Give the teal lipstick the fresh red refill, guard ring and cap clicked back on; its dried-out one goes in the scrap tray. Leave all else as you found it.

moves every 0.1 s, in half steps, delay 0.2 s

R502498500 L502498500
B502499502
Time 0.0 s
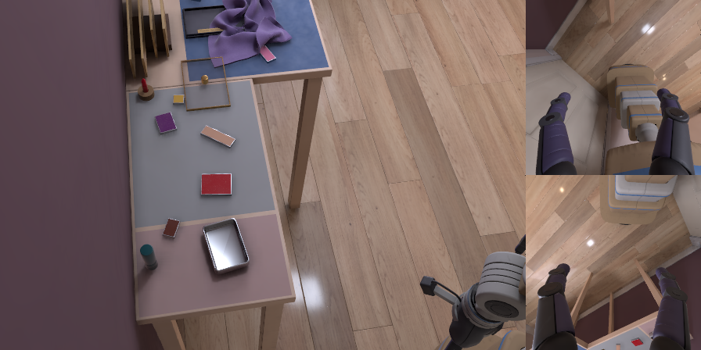C558 R632730371500600500447500415126t500426646i500574647e675648404 L581727314500600500552500585126t500575646i500426647e588647259

B506495507
B511489514
L502498502 B517484522
B523480529
B528475535
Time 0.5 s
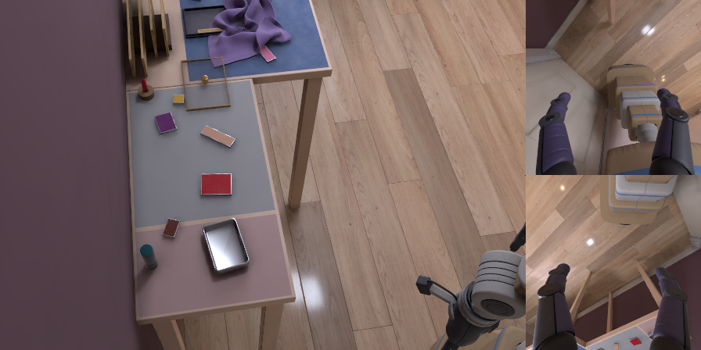C558 R628730374500600500450500414126t500426646i500574647e672648406 L580728315500600500550500587126t500575646i500426647e588647261

B534471541
B537468546
B541465551
B544462554
B548460558
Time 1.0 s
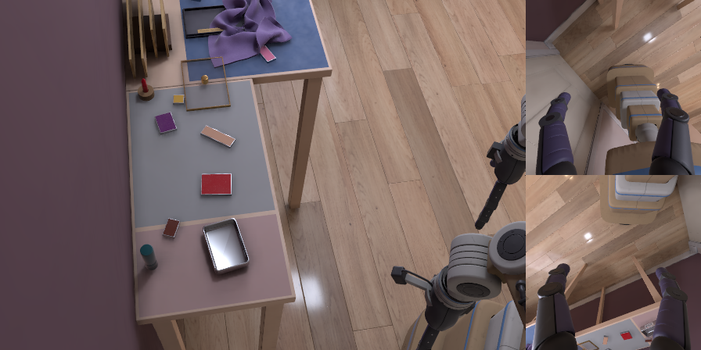C558 R611730386500600500463500407126t500426646i500574647e651648423 L572728321500600500537500593126t500575646i500426647e588647268

B548460558
B549459559
B550458561
B549459560
B548460558
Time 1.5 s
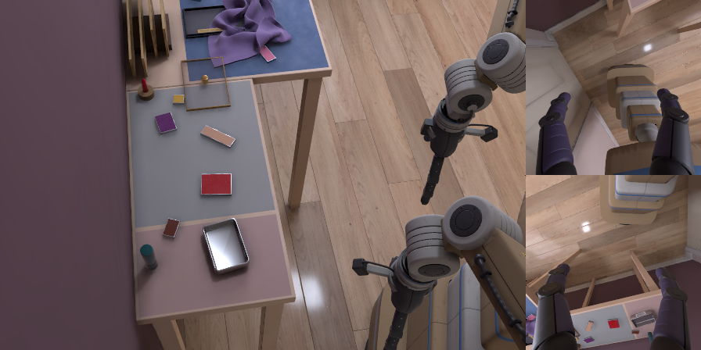C558 R583730400500600500483500401126t500426646i500574647e615648444 L558727328500600500516500599126t500575646i500426647e585647279

B546462555
B542465551
B537468546
B533471541
B528475535
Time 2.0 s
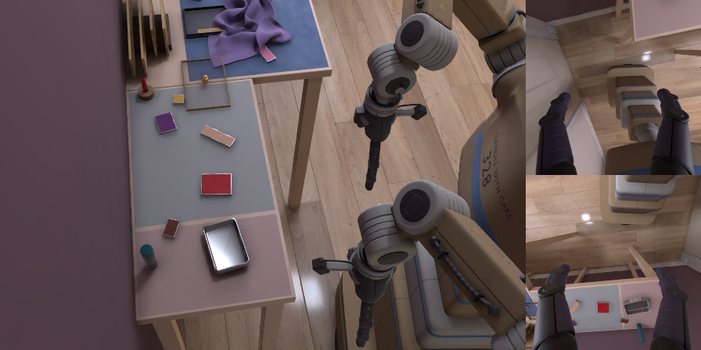C558 R554730407500600500503500400126t500426646i500574647e576648457 L544728331500600500496500600126t500575646i500426647e580647288

B523480528
B517485521
B512490514
B505495507
hold
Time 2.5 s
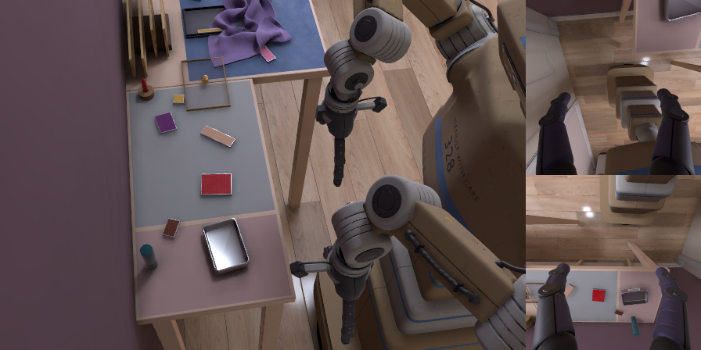C558 R538730408500600500514500401126t500426646i500574647e552648460 L537727332500600500486500599126t500575646i500426647e577647294

hold
hold
hold
hold
hold
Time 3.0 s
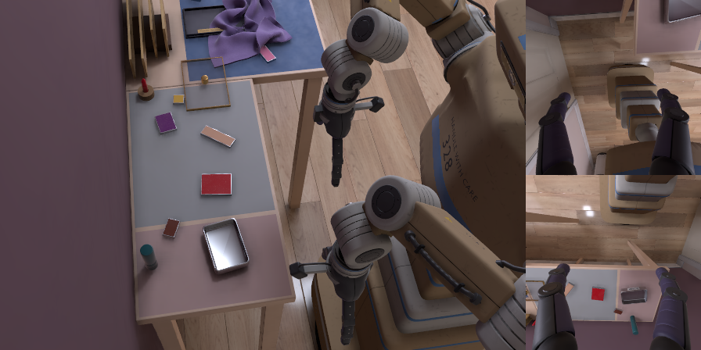C558 R538730408500600500515500401126t500426646i500574647e550648460 L536727331500600500485500599126t500575646i500426647e577647294

hold
R500496500496500500500t500509500i500491500 L502496502500490500500t500491500i500510500
R498496500492500501500t500512500i500488500 L502494502500478500500t500488500i500512500
R494496501486498500500t500511500i500489500 L501492506500462500500t500489500i500511500e503492510
R492494499480498500500t500508499i500490499 L501490508500446500500t500492499i500510499e503492512
R488494497472500499500t500506500i500489500 L501486508500424500500t500493500i500511500e499496512
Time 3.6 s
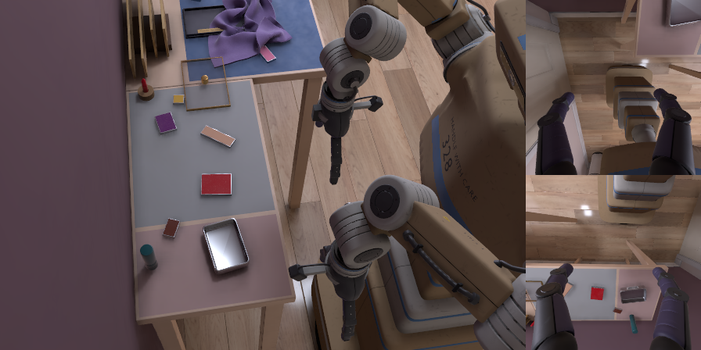C558 R537730407500600497515497401116t500433647i500566647e549648462 L536727332500600500478500597116t500567646i500434647e576647294

R481494496468502498500t500506500i500489500 L501484510500410500500t500494500i500511500e500494514
R477494495461506495500t500506500i500488500 L499484512500400500500t500494500i500512500e498496514
R475496493459508493500t500507500i500489500 L499486512500396500500t500493500i500512500e500494516
R473498493457512491500t500507500i500489500 L501488510500396500500t500493500i500512500e498498514
R471498491456514489500t500508500i500488500 L501486510500394500500t500492500i500512500e500494516
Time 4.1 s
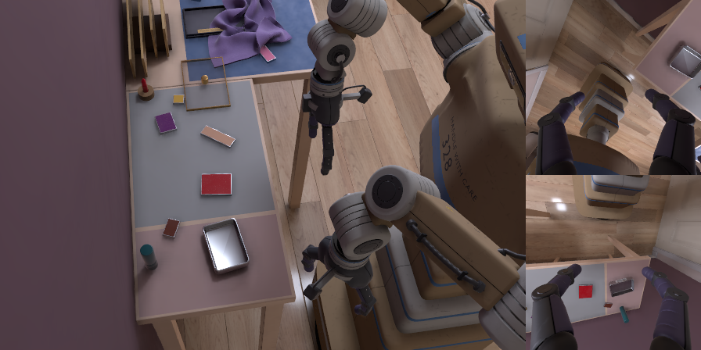C558 R532729406502596472513472405089t500444646i500550647e548656479 L536724334500600500420500560089t500556646i500450647e577645297

R471500489458518487500t500508500i500488500 L501488510500396500500t500492500i500512500e498498514
R468502488458522485500t500508500i500488500 L501488510500394500500t500492500i500512500e498496516
R468506486460524485500t500508500i500495500 L501492510500396500500t500492500i500505500e495500513
R466506486460526483500t500509500i500495500 L501492510500396500500t500490500i500505500e498496514
R464508484459530479500t500512500 L501496510500396500500t500488500e494502515
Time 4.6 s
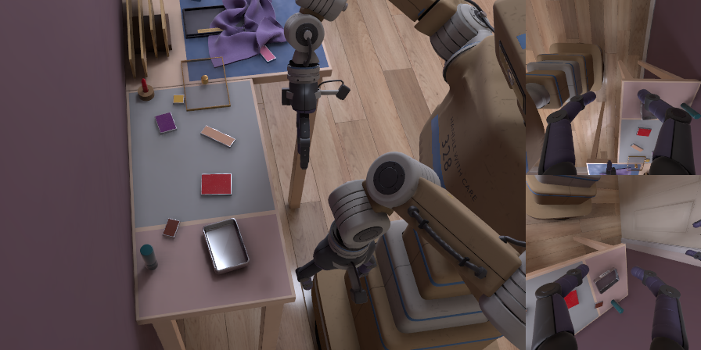C558 R524729402505578437495437422060t500456646i500533647e548673496 L535722337500600500405500469060t500544646i500467647e578644300

R462508482459534477500t500503500i500494499 L499498512498394498500t500497500i500507499e493502523
R460510483461536474500t500515496i500476492 L497502523496394486500t500486496i500524492e482504551
R457512481462538472500t500505499i500494499 L492506535495396476500t500495499i500506499e467514576
R455516479466540470500t500517496i500482494 L489514544498396466500t500484496i500516494e457532580
R455516477466542468500t500497502i500513504 L488522550505396461500t500503502i500487504e451548560
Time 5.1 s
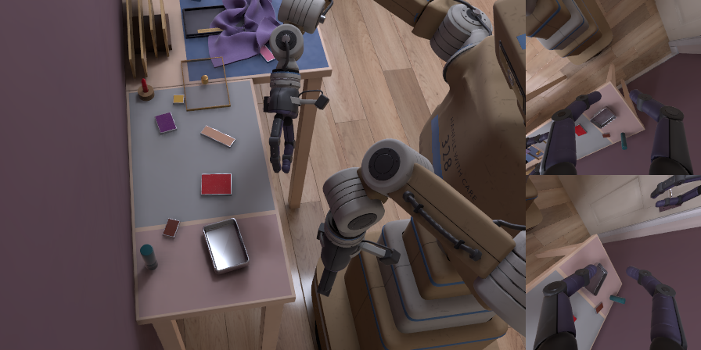C558 R513731398496550414463419455038t500469646i500523645e550690505 L535721341504600499471501404037t500531646i500478645e576643306

R455516475468544466500i500512503 L488528552515396458500e445566515
R454518473470546465500 L490536554525396457500e442582455
R452518469471546463500 L493546555536398461500i500493501e444610386
R452518469473548463500 L493554555542398467500e461646340
R450520470475548461500 L493558555548398476500e489682326
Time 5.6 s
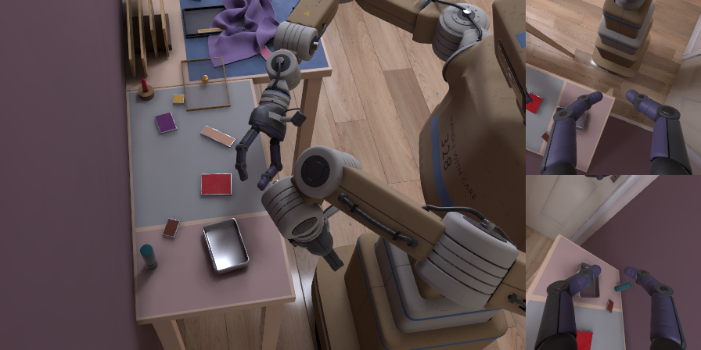C558 R500735392472528408430429499037t500472646i500526646e549704504 L532728356531592525562500421036t500528646i500475647e564657314

R450520470477548460500 L492558553549398488500
R448520470481548460500 L492558553550398498500
R448520468483550460500 L496560555549400506500
R446522468485548459500 L498558553546402513500
R448518470488544463500e471520423 L500550546538412516500e554644500
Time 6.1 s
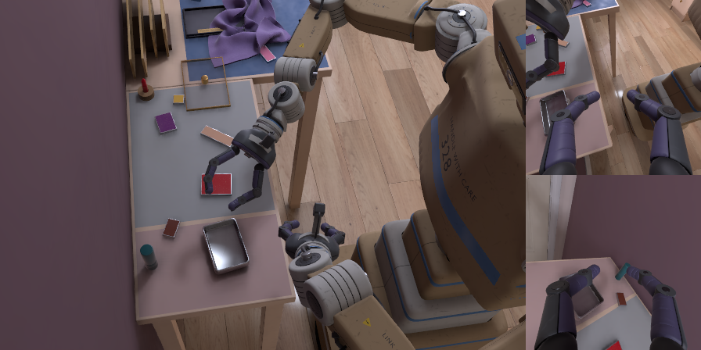C558 R485741386444525421420461545039t500472646i500528647e543713494 L528744372500566575600500499040t500528646i500472647e563700277

R452518471490538467500e479530424 L500546536528424517500e552640530
R456520473492534471500e487538423 L500542530520434516500
R463518476495526476500e492534430 L499536522512446513500
R470514481498520482500e495528438 L498534514507458509500
R476510485499514488500e498520452 L497528508503470506500
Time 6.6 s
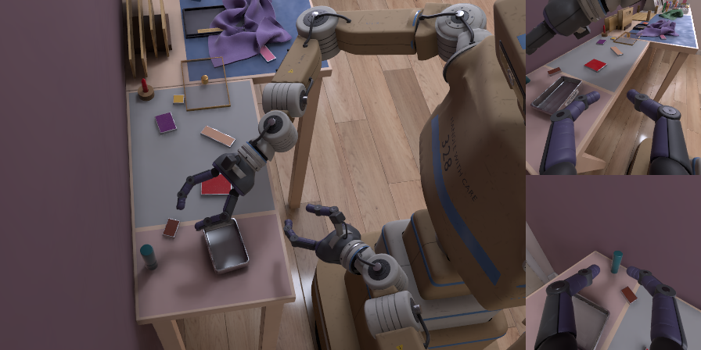C558 R470748379428538442435492576039t500472646i500528647e537721475 L526758384439539569575500566040t500528646i500472647e578738278

R482510488499508494500e500514464 L496520502500480504500
R489506491500504498500e501512476 L496512502
R493504493e504514483 L496510502500494502500
R496502497e505512487 L498504500
R498500498500500500500e503510490 L500502500
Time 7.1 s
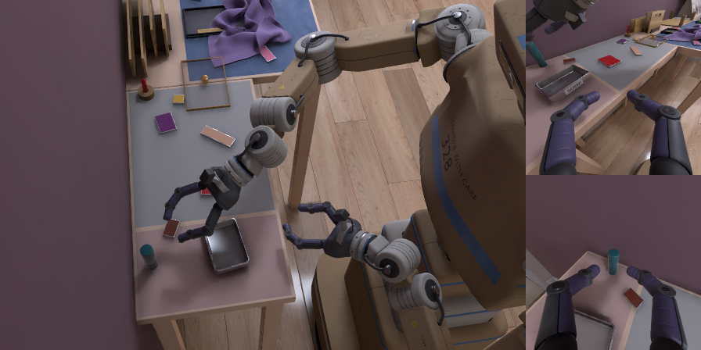C558 R463752375426545450444500583039t500472646i500528647e537726465 L524765387423535554558499582040t500528646i500472647e588756293

Re501506492
hold
hold
hold
hold
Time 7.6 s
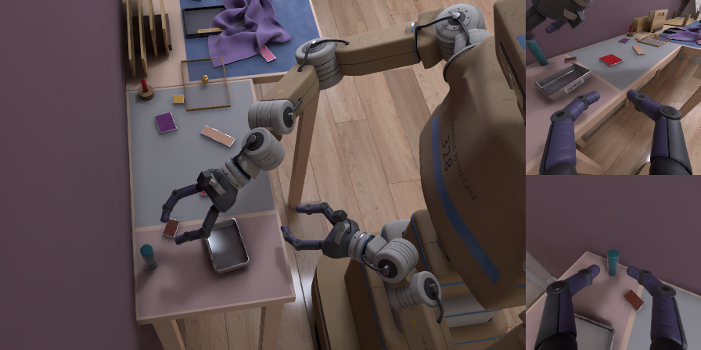C558 R462753375426545450444500583039t500472646i500528647e537728463 L523766387422534553556500583040t500528646i500472647e589757294

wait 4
R504494500 L504496502
L506496501
hold
hold
hold
R484506488e501506476
R467518476e502512453
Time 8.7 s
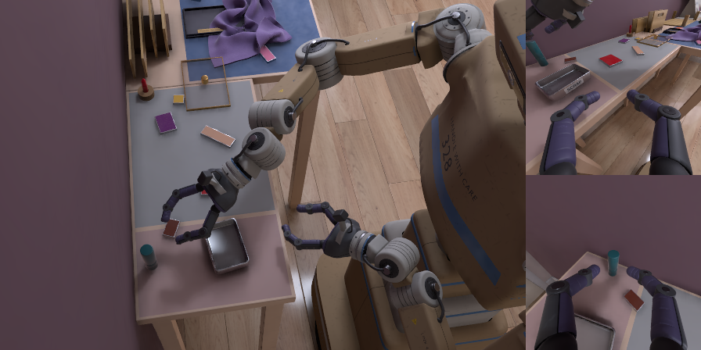C558 R463752374426545450444500583039t500472646i500528647e537728463 L524766387422534553556500583040t500528646i500472647e589757294

R458524467e505514437
R456526467e508512429 L502496500
R462522470e508504433
R473516479
R486508488
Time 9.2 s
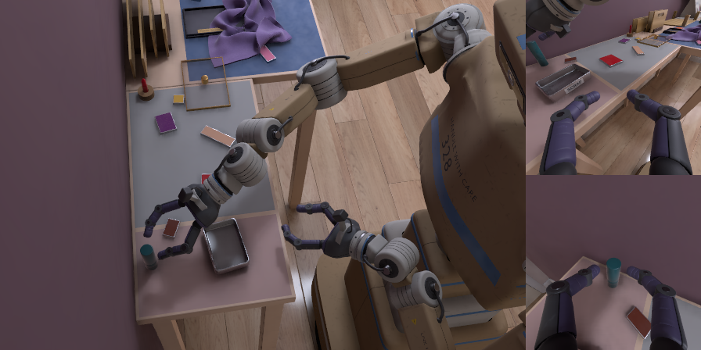C558 R453758368427546450444500583039t500472646i500528647e538730451 L524766387422534553556500583040t500528646i500472647e589757294

R498500496
hold
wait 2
R502496504t500505500i500495500
R503494506
Rt500505500i500495500
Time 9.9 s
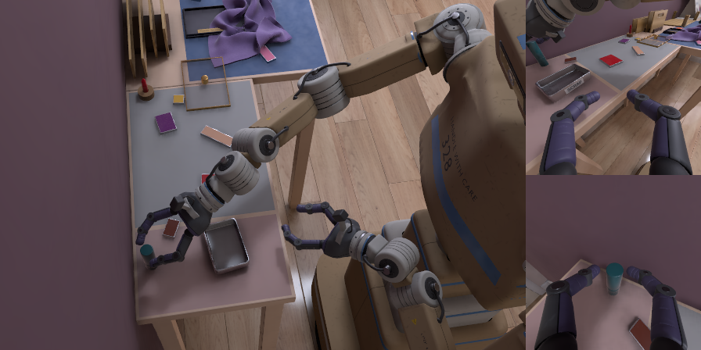C558 R450760365426545450444500583039t500472646i500528647e539730445 L524766387422534553556500583040t500528646i500472647e589757294

Rt500505500i500495500
Rt500505500i500495500
Rt500505500i500495500
Rt500505500i500495500
R502494502t500503499i500495499
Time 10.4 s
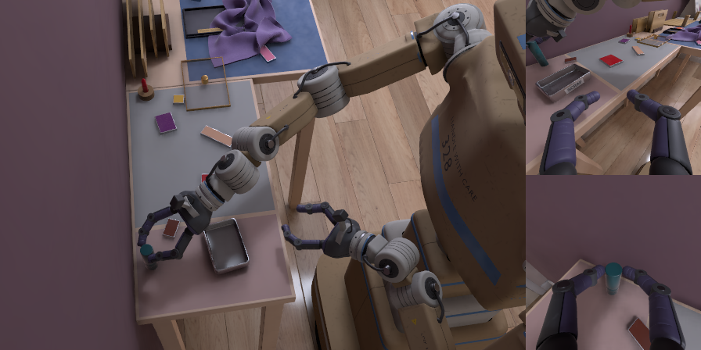C558 R450760366426545450444500583024t500480646i500520647e539730446 L524766387422534553556500583040t500528646i500472647e589757294

R504474502t500508497i500487495
R506454503t500514494i500479491
R522456514500494500500t500515494i500477490
R541472525500488500500t500516494
R564486543500482500500e516538567
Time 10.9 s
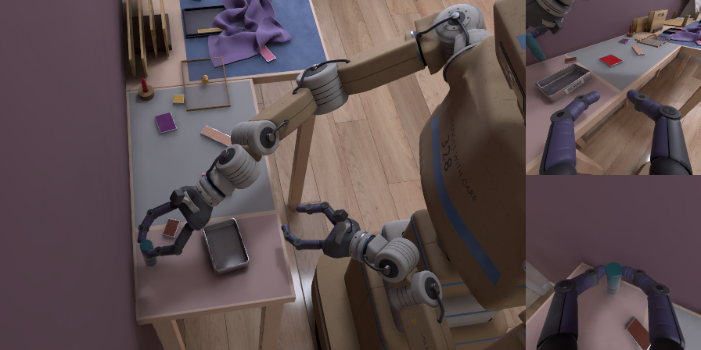C558 R451754366426545450444500583020t500482646i500518646e538729447 L524766387422534553556500583040t500528646i500472647e589757294

R579492553500476500500e524542582
R590496562500474500500i500477491e527532591
R594498561500472500500e529520593
R594500559500472498500e533512591
R594502559500472498500e535504587
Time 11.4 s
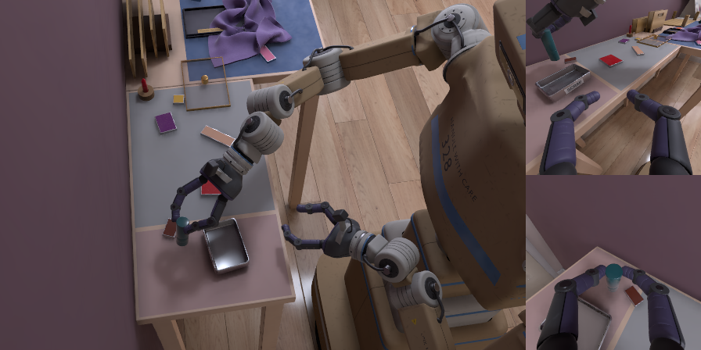C558 R470752379437545437429499571019t500483646i500518646e542737466 L524766387422534553556500583040t500528646i500472647e589757294

R596500559500472498500
R596500561500470500500 L500498502
R589500556500472500500 L487504510
R580502549500474498500 L474508517
R558516533500482498500 L464510522
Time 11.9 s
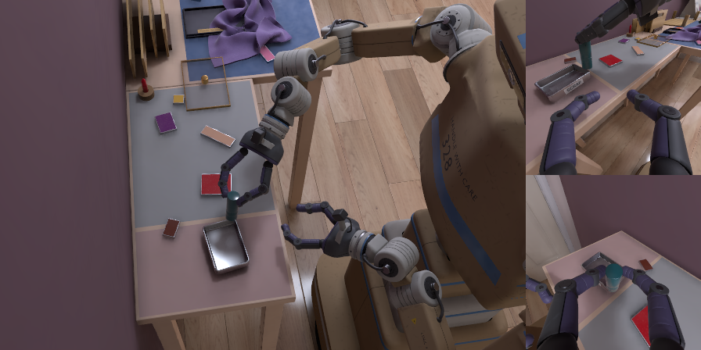C558 R494752394453545424414499552019t500483646i500518646e553738490 L523766387422534553556500583040t500528646i500472647e589757294

R537530520500488498500 L461512525
R517534508 L463512525
R506532503 L465512524500502500500
R502518500t500513495i500480492 L468512522
R504504498t500508497i500487495 L470512520
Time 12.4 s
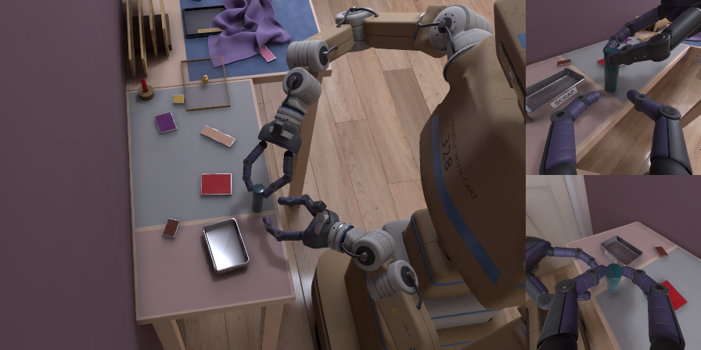C558 R505759401463545419409500542019t500483646i500518646e562738500 L513770394422534553556500583040t500528646i500472647e584756300

Rt500507497i500488496 L474508519e483492524
Rt500509497i500486495 L478506517e484492520
Rt500511496i500483494 L489504507e491496511
Rt500513495i500481492
Rt500514494i500479491
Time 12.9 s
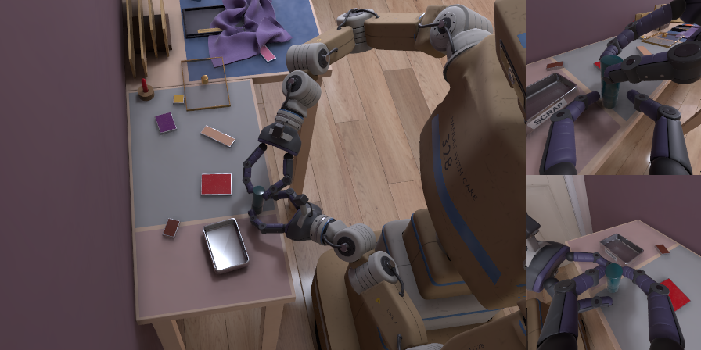C558 R505760401463545419409500542020t500482646i500518647e563739500 L506773399423534553557500582040t500528646i500472647e580755306

Rt500515494i500477490
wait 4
L502496498
hold
hold
L502498498
hold
R502500498t500511496i500483494
R501500494t500504499i500494498 L499500494
R499502490t500499500i500501500 L499502490
Rt500497500i500503500 L499500492
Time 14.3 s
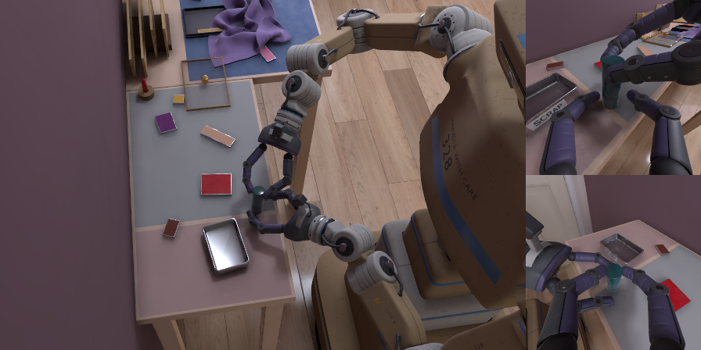C558 R505760401463545419409500542020t500482646i500518646e563739500 L505773399423534553557500582040t500528646i500472647e580755307

Rt500495500i500505500
Rt500492500i500507500
Rt500494500i500505500
hold
hold
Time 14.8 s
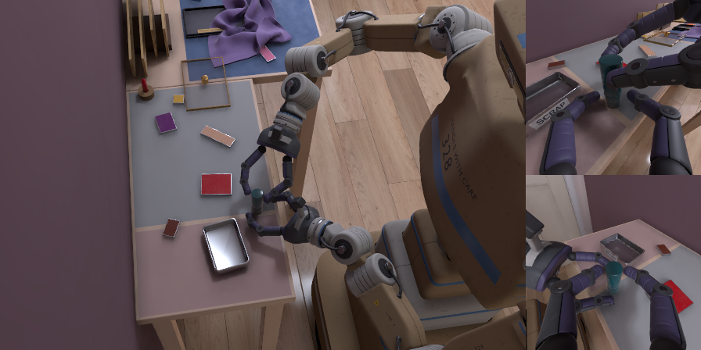C558 R504761400463545419409500542033t500475646i500525647e563740499 L505774398423535553557500582040t500528646i500472647e580755306

L502498498
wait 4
R502498498
hold
hold
hold
R502496498t500505500i500495500 Lt500495500i500505500
R502494500 L502496500
Rt500505500i500495500 Lt500495500i500505500
Rt500505500i500495500 Lt500495500i500505500
Rt500505500i500495500 Lt500495500i500505500
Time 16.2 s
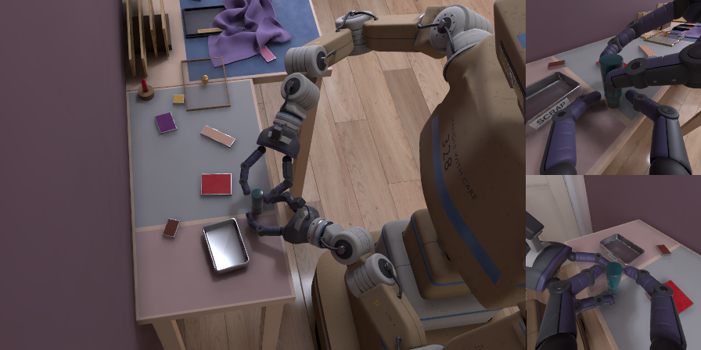C558 R504761400463545419409500542030t500477646i500523647e563740499 L505774398423535553557500582034t500525646i500475647e580755306

Rt500505500i500495500 Lt500495500i500505500
Rt500506498i500491497 Lt500495500i500505500
Rt500520491i500471486 Lt500493498i500510497
Rt500531482i500455471 Lt500480490i500530485
R502496498t500535479i500451465 Lt500468481i500545470
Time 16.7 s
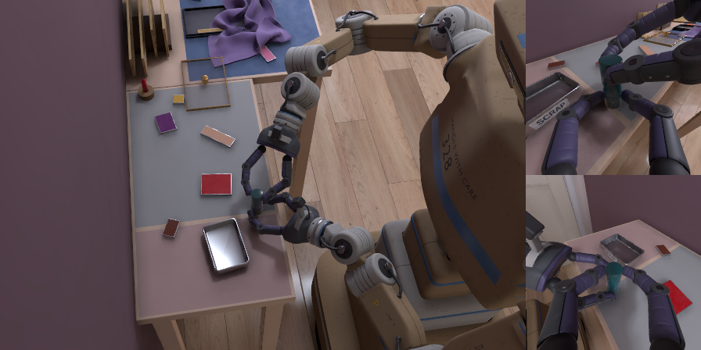C558 R504760400463545419409500542022t500481646i500520647e563740499 L505774398423534553557500582023t500519646i500480647e580755306

R504492498t500535479 L502502500t500465478i500548465
R504486498t500534479 L504506500i500548466
R504480498 L504510500
R502478496 L504512500498500500500t500467480
R502476496 L504516498
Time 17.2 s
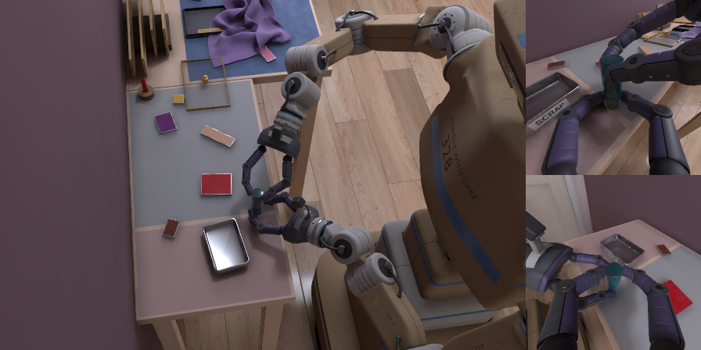C558 R504760400463546419409500542018t500483645i500518646e562740499 L505774398423534553557500582018t500516645i500481646e580755306

R502490500
L502514498
L502512498
L504504498
L504498498
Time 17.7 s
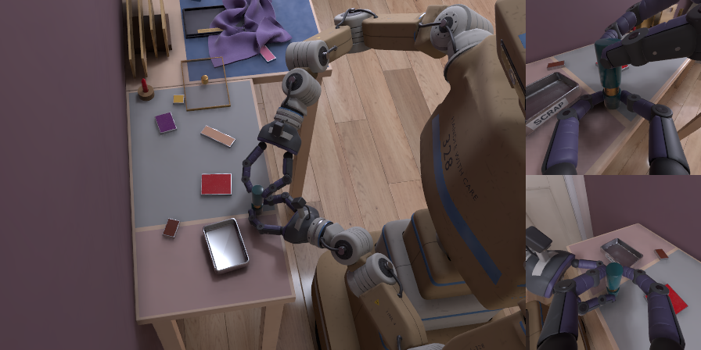C558 R504757399463545419409500542018t500484645i500518646e561738499 L505774398422533554557500582018t500516644i500481646e581755307

L502496498
hold
Lt500470483i500547469
Lt500475488i500540477
R504494500t500531482i500454469 Lt500481492i500533484
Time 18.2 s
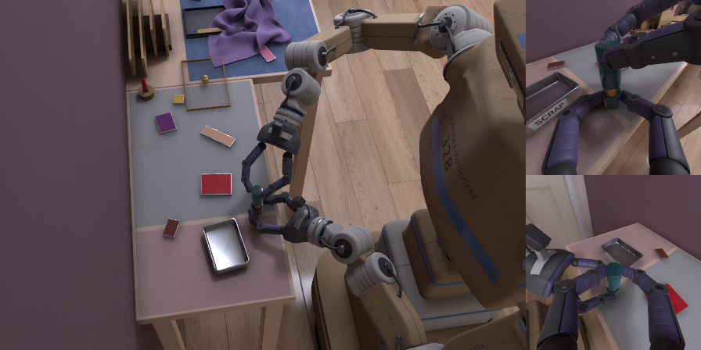C558 R504757399463545419409500542018t500484645i500518646e561738499 L505774398423534553557500582018t500516644i500481646e580755306

R502472500t500526486i500460476 Lt500487495i500525489
R500448498t500521490i500466482 L502498498t500492497i500517494
R490440499t500519492i500469485 Lt500493498i500515495
R478448499t500517493i500472487 Li500513496
R451474498t500516494i500475489 Lt500493498i500512496
